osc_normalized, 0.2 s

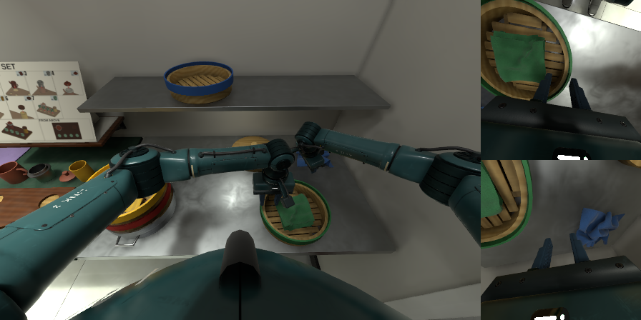R 574 -273 101, 24 -35 -91, 95 28 14, 35. L 413 -93 108, 0 -1 -100, -1 100 -1, 35. Base. Head 0 46. Camera 110 0 611, 70 0 -72, 0 -100 0

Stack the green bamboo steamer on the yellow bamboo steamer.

[0.078, 0.017, -0.073, -0.072, 0.025, 0.188, 0.37, 0.011, 0.038, -0.039, 0.003, 0.004, 0.001, 0.36, 0.000, 0.000, 0.000, 0.000, 0.000]
